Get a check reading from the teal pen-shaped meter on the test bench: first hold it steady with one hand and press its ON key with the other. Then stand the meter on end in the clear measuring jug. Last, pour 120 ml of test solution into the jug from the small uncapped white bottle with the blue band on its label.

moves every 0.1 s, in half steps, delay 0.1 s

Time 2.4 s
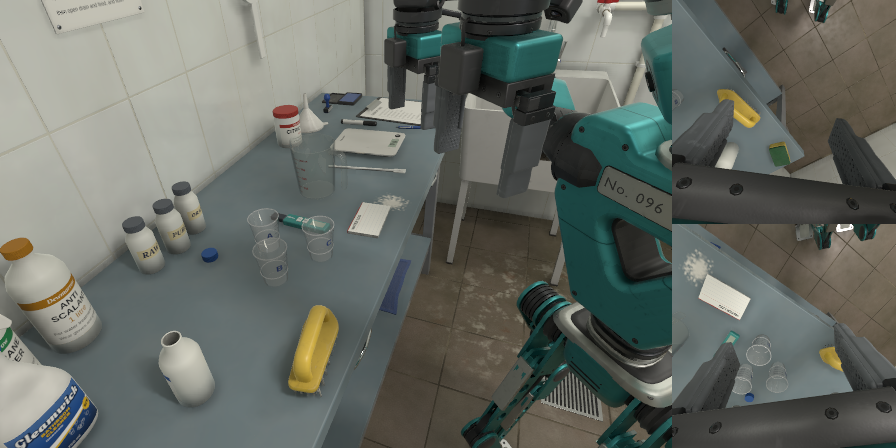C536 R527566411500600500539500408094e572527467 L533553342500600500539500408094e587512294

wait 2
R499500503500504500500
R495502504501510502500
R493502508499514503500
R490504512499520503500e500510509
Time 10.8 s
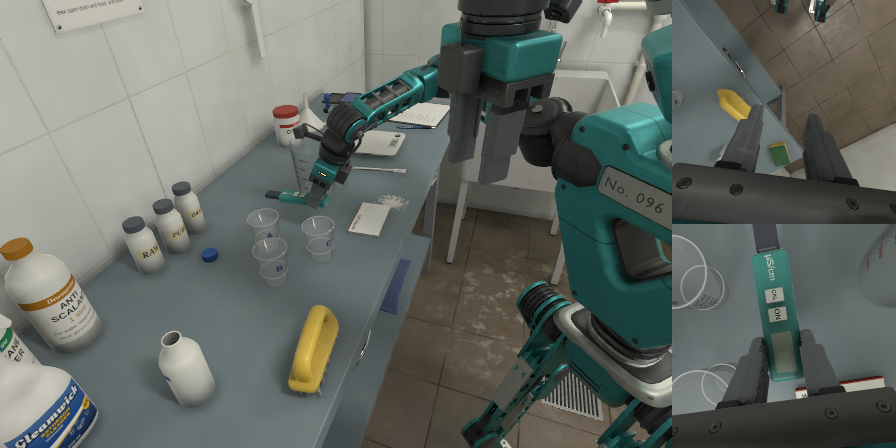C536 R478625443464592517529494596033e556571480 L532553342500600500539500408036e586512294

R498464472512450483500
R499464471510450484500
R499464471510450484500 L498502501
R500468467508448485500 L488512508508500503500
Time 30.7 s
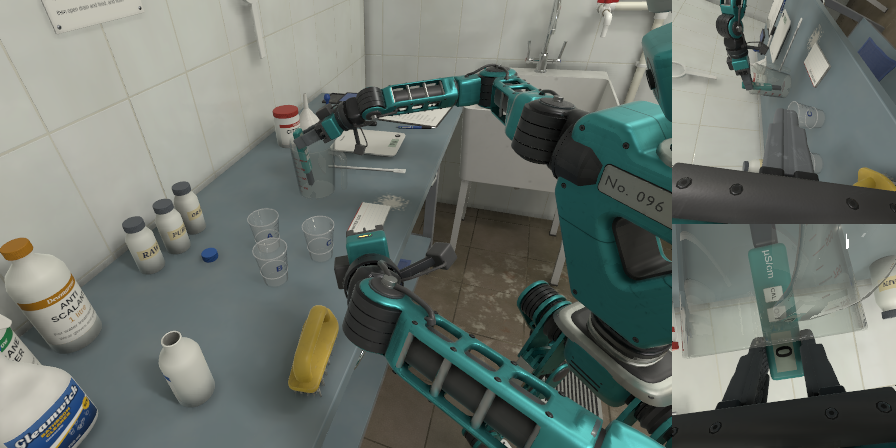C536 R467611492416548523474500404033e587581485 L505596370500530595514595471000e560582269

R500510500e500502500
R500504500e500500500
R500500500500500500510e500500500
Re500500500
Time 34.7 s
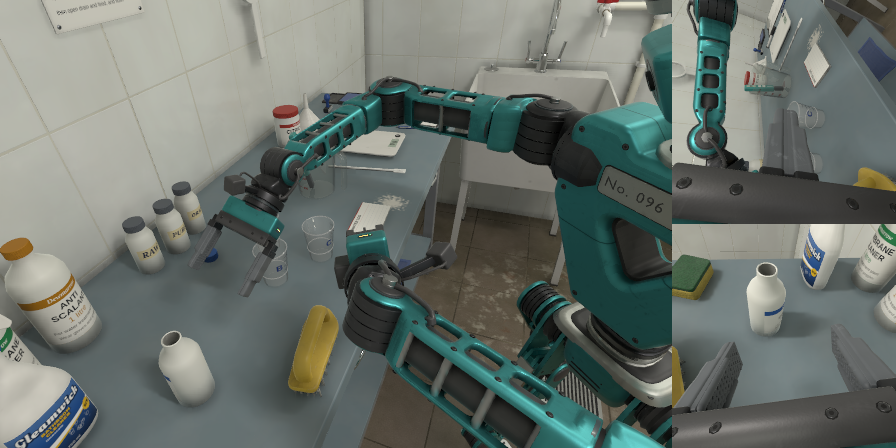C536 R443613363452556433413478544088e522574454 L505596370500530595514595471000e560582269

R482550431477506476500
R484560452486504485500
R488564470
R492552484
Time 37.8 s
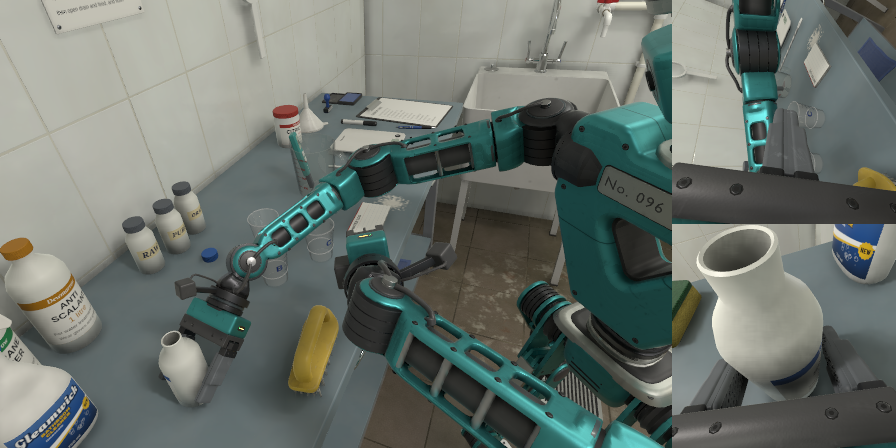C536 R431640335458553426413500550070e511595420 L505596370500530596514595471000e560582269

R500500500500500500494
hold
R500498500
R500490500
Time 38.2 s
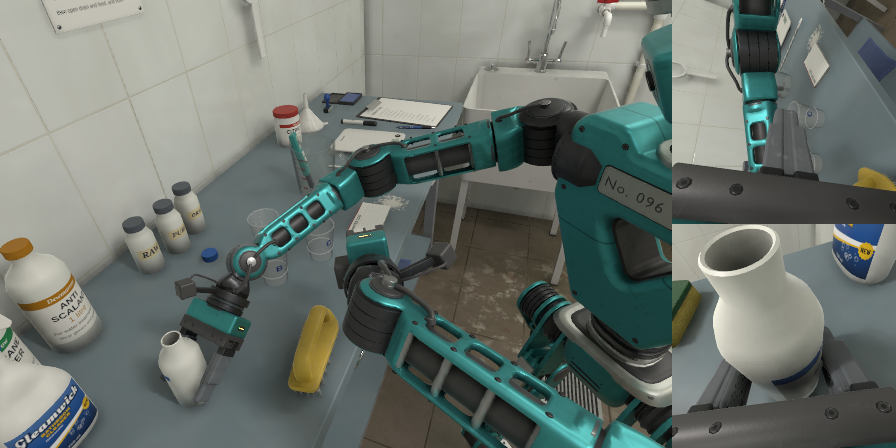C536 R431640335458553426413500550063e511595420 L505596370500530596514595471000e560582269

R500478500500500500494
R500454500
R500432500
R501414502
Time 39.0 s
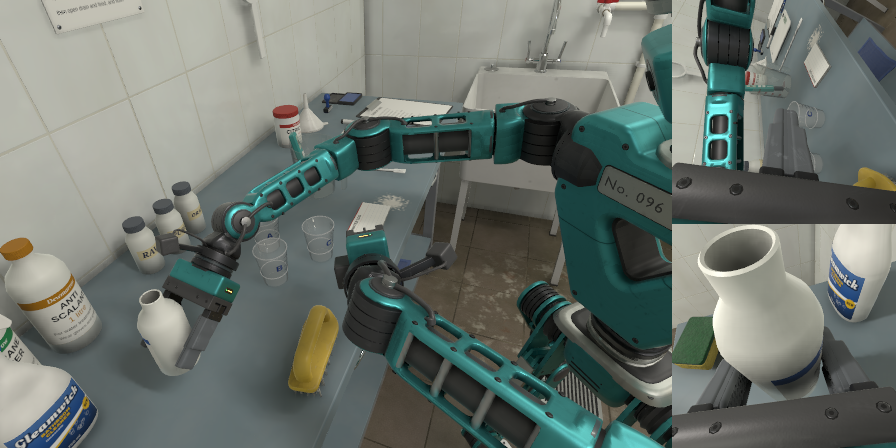C536 R431618335458553427413500550063e509582424 L505596370500530596514595471000e560582269

hold
R500452500
R501408502e497446508
R504404518500502500500
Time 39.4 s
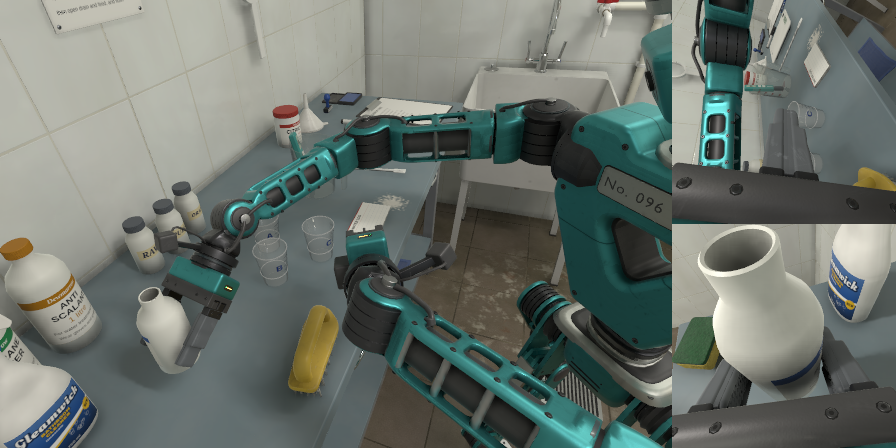C536 R431615335458553426413500550063e509581424 L505596370500530596514595471000e560582269

R507428537500504500500
R507456565500506500500
R511478586500508500500
R515490599500510500500
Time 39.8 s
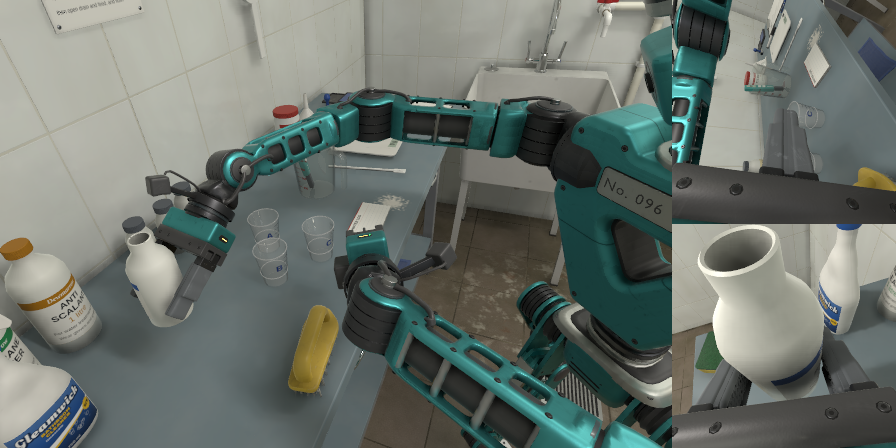C536 R432599344456553428415500552063e511571433 L505596370500530596514595471000e560582269

R515496604500510500500
R516500606500510500500
R516500606500510500500
R516498606500510500500
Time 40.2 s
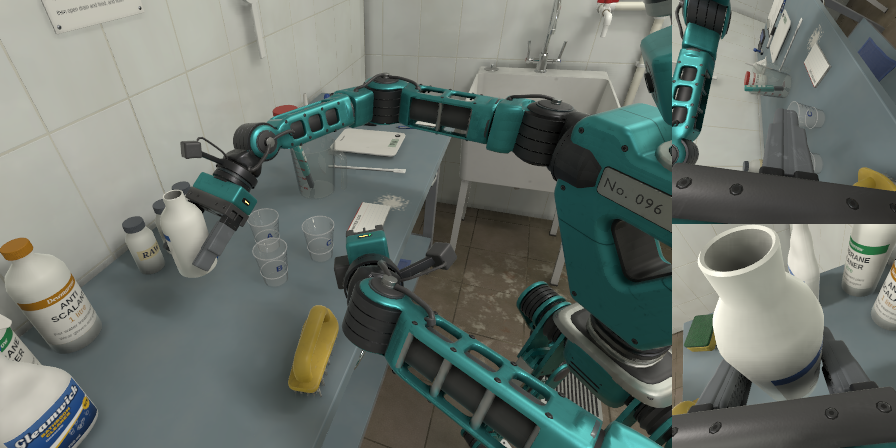C536 R435598366450553432419500559063e520571451 L505596370500530596514595471000e560582269

R514500607500510500500
R514500607500512500500
R516498606500512500500
R516500606503510501500
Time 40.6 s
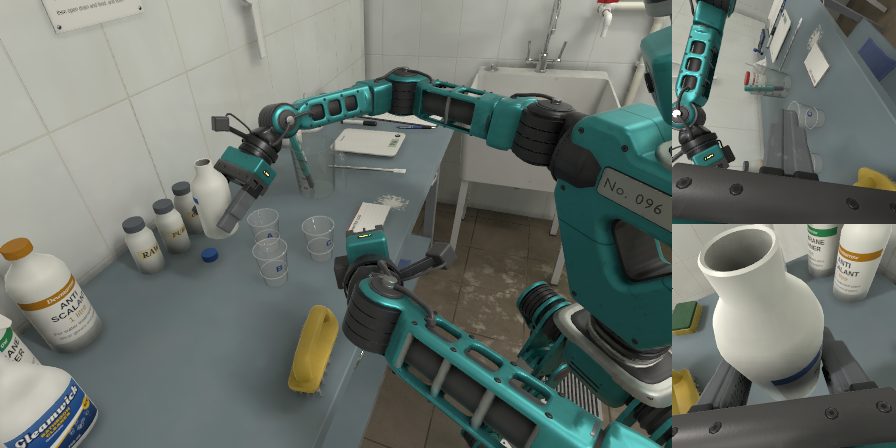C536 R439598390444553436425500566063e532573465 L505596370500530596514595471000e560582269

R514500607504510503500
R514500607504510503500
R515500608506510504500
R515498608506512504500
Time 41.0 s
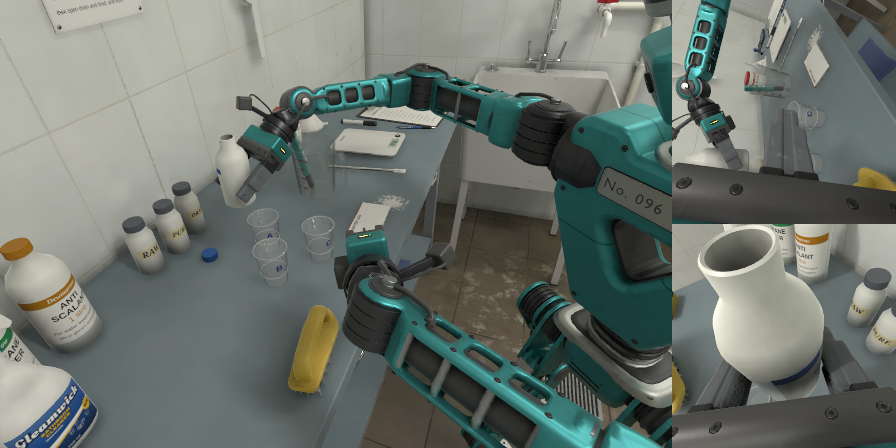C536 R442598411439553441430497571063e544575474 L505596370500530596514595471000e560582269

R516498606506512504500
R516498606504510505500
R515500608504510505500
R515500608506512504500
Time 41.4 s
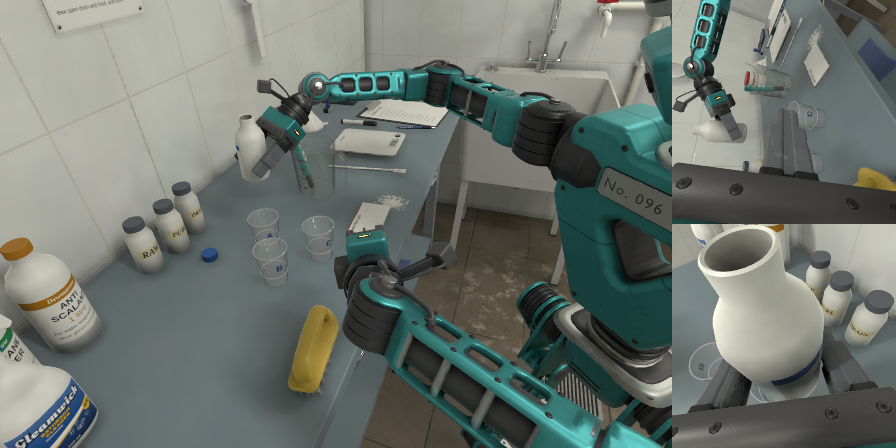C536 R446597438432554450437492577063e555576480 L505596370500530596514595471000e560582269

R514498607506512504500e532510511 Le501500502
R514498607506510504500
R515498608506510504500
R517500608506512504500
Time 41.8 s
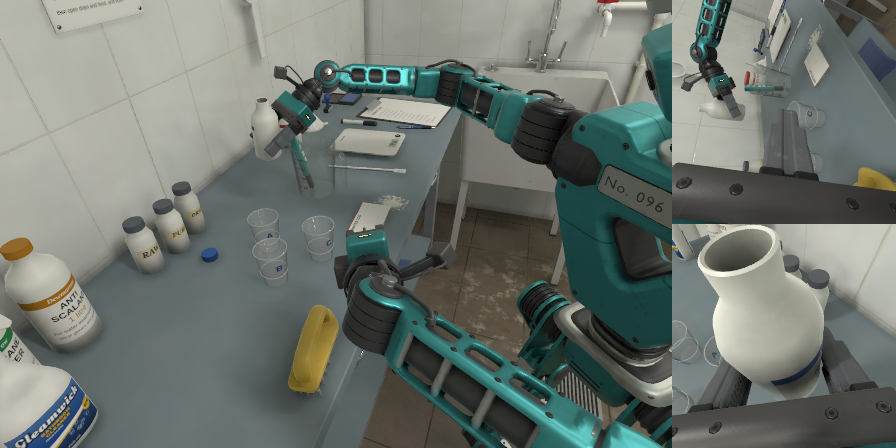C536 R449597460427553457443487581063e563577483 L505596370500530595514595471000e560582269

R517498608504512505500
R517500608504512505500
R515500608506512504500
R514498607506512504500
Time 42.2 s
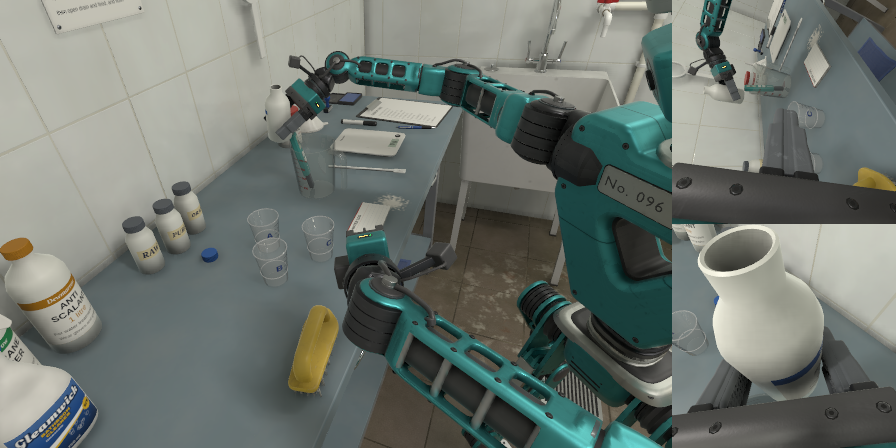C536 R453598487422553467452481585063e566578483 L505596370500530596514595471000e560582269

R515498604506510504500
R516500597509510505500e479504494
R514504580512510507500
R514510551519508511500
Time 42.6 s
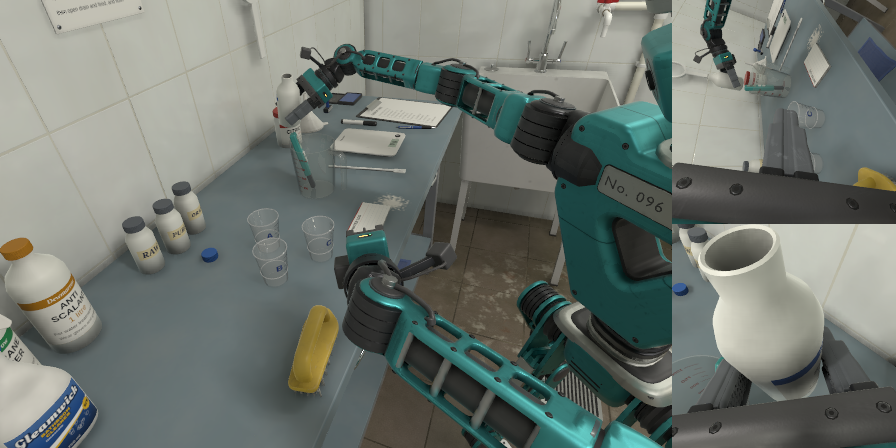C536 R456598508418552475458477588063e563578483 L505596370500530595514595471000e560583269

R511516519524504513500
R511520495528502513500
R511522481533500513500
R511516477534500515500
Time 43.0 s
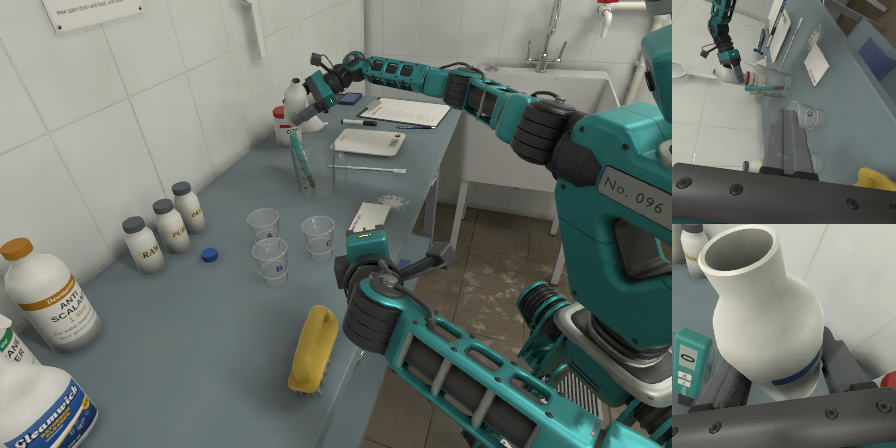C536 R459601517413548487465460584063e570580484 L505596370500530595514595471000e560583269

R509506482534500515500
R506496488533500513500
R503488492530498512500
R504488494522500509500
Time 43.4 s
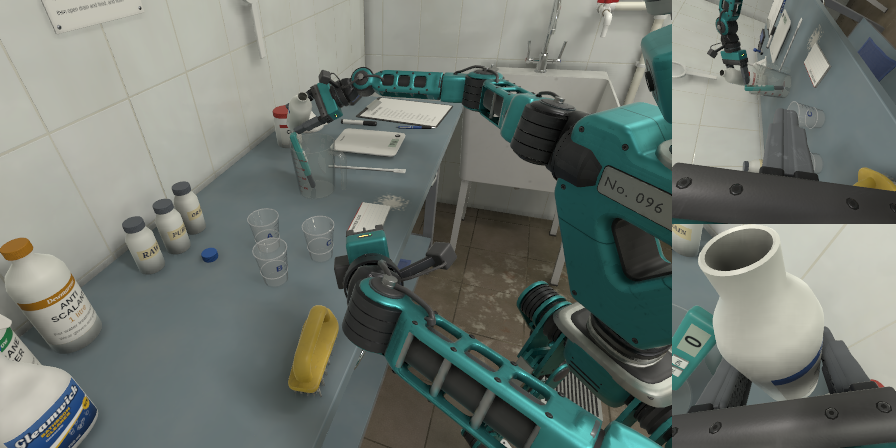C536 R461603512408539500471433568063e580582485 L505596370500530595514595471000e560583269

R503490496514500506500
R502494499506500504500
hold
hold
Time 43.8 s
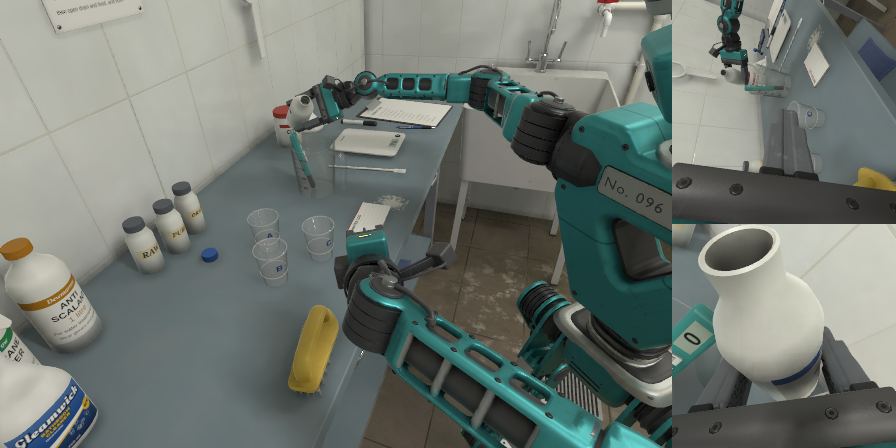C536 R462601512406534504475424559063e583582485 L505596370500530596514595471000e560583269

R502496495512500506500e506510499
R503492492525500510500
R501490497528500513500
R500494504528500513500
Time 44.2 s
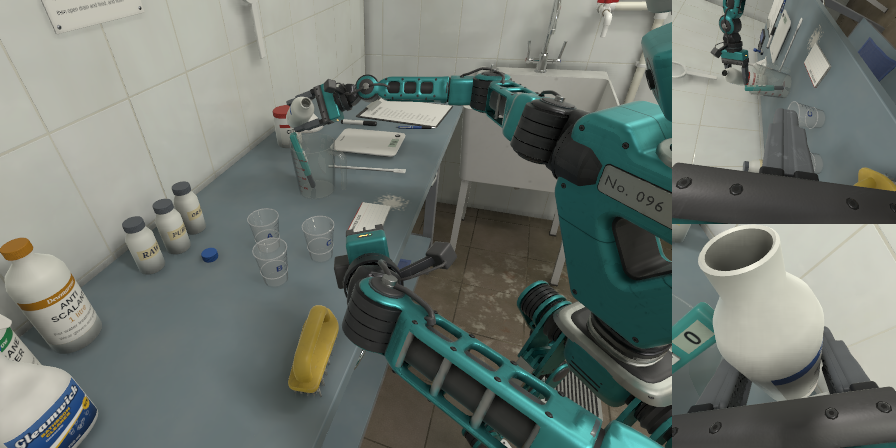C536 R462601511405530508478417552063e585583485 L505596370500530595514595471000e560582269

R497496508528500513500
R496496506528500511500
R498494505528500511500
R498492505528500511500
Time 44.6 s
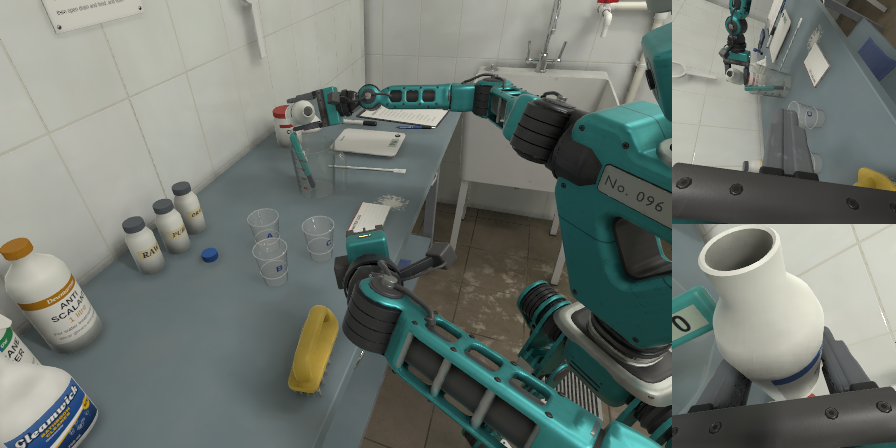C536 R461600512403519513486406532063e586587484 L505596370500530595514595471000e560582269

R499490503523500511500
R500492500515500508500
R500494500509500505500
R500496500505500502500
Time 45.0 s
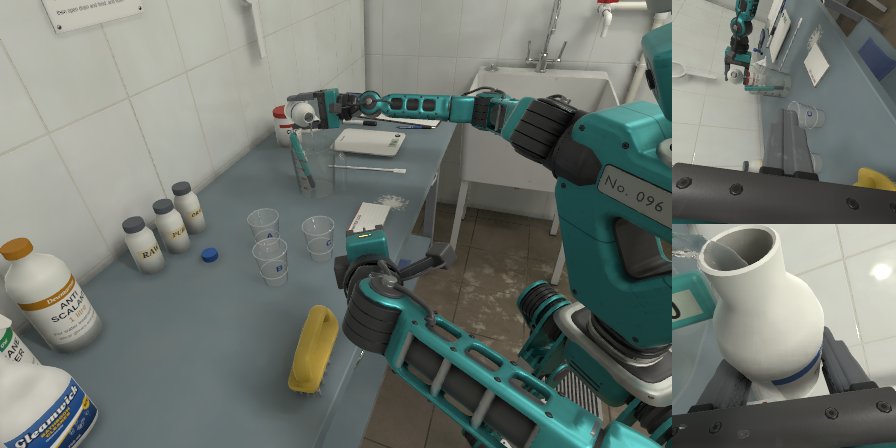C536 R461598513402509515493402516063e586595483 L505596370500530595514595471000e560582269

R500496500503500501500
R500496500504500503500
R500496500504500503500
R500498500504500500500
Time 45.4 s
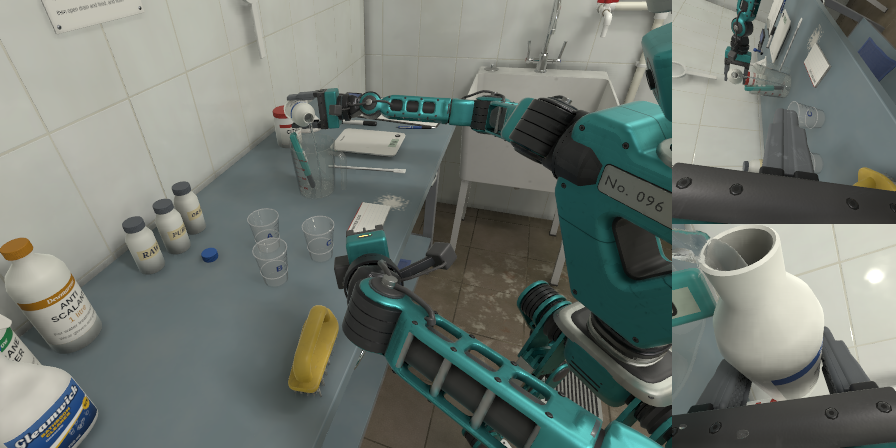C536 R461598513401506516495401512063e585597482 L505596370500530595514595471000e560582269

R502498499504500500500
R502496499504500503500
R500496500504500503500
hold
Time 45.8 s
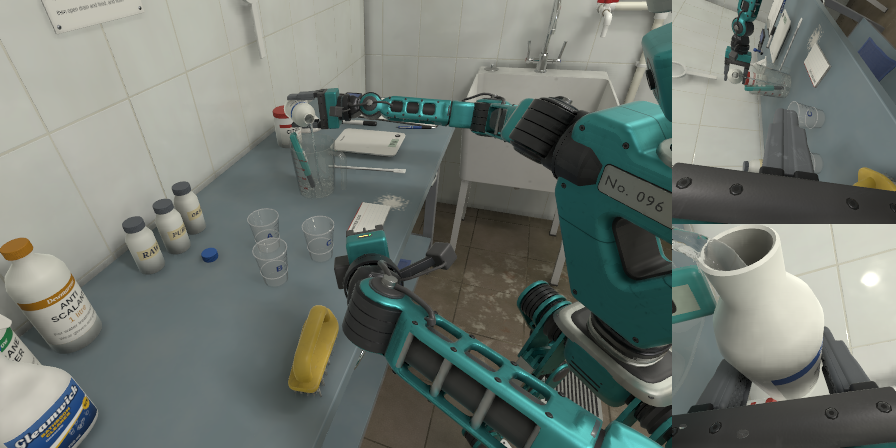C536 R461597513401505516497400508063e585598482 L505596370500530595514595471000e560582269

R500498500503500501500
R502496499505500502500
hold
R499496498504500503500
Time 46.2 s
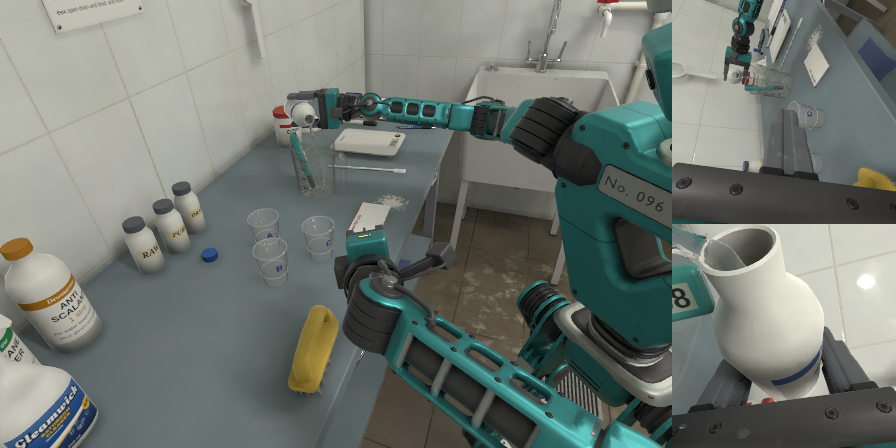C536 R461597513401504516497400506063e585600481 L505596370500530595514595471000e560582269

R500496500504500503500
R500498500503500501500
R500496500503500501500
R500496500505500502500
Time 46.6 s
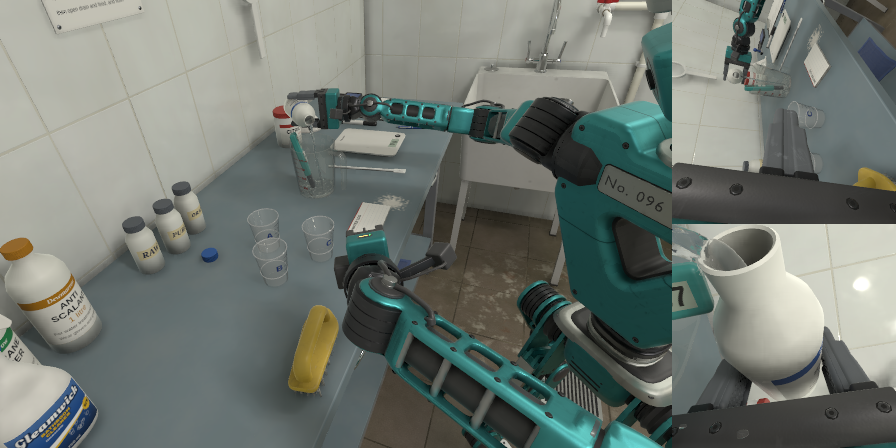C536 R461596513401502516499400503063e585602481 L505596370500530595514595471000e560582269

R502498499505500502500
R502498499504500503500
hold
R500496500503500501500
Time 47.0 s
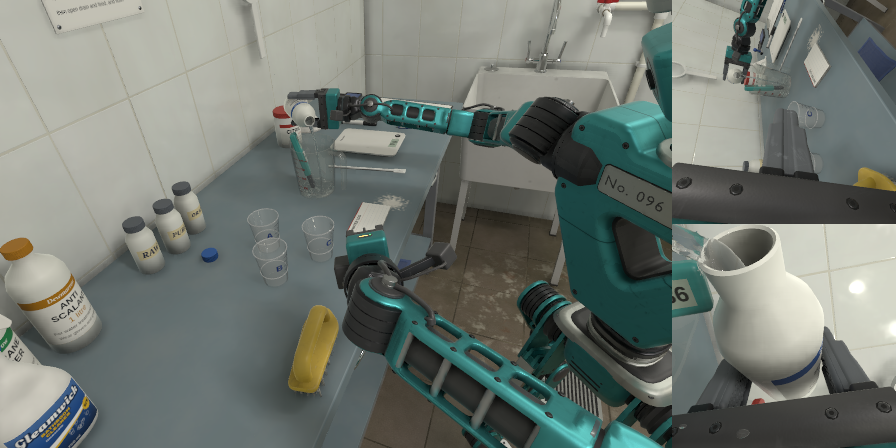C536 R461596513401500516500400499063e585604480 L505596370500530595514595471000e560582269

R500496500505500502500
R500496500
R499496498503500501500
R501496497505500502500
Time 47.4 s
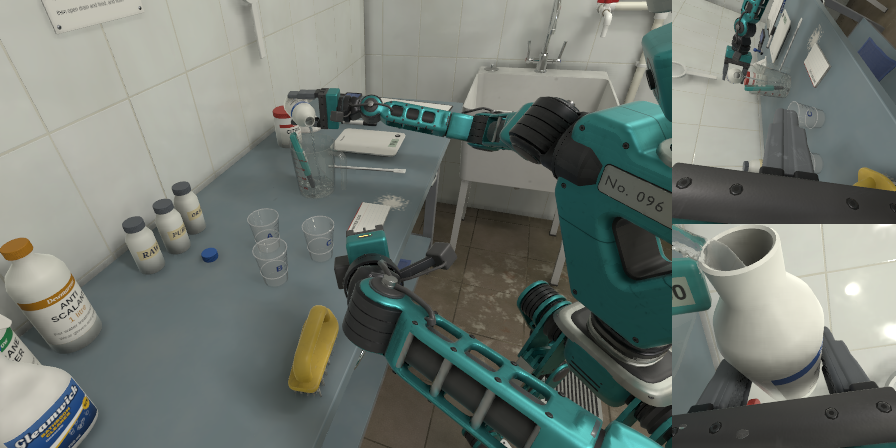C536 R461595513401498516501400497063e584606479 L505596370500530595514595471000e560582269

R502496499
R500496500503500501500
R500494500504500503500
R500496500504500503500
